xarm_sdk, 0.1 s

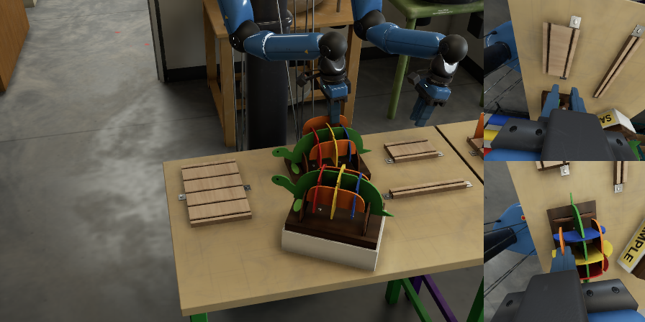R 444 65 158, 4 8 -100, 100 0 4, 3. L 483 307 142, 0 -26 -97, 100 0 0, 22. Base. Camera 1673 -422 1017, -78 14 -61, 19 98 -2
right.set_servo_cartesian([444.1, 65.3, 157.7, 177.5, -4.8, 90.1])
right.set_gripper_position(25)
left.set_servo_cartesian([482.8, 307.1, 141.8, -180.0, 14.9, 89.9])
left.set_gripper_position(200)
base.move(0.0, 0.0, 0.0)

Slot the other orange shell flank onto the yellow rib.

right.set_servo_cartesian([442.6, 65.3, 143.0, 176.8, -5.2, 90.2])
right.set_gripper_position(0)
left.set_servo_cartesian([482.9, 307.1, 141.7, -180.0, 14.9, 89.9])
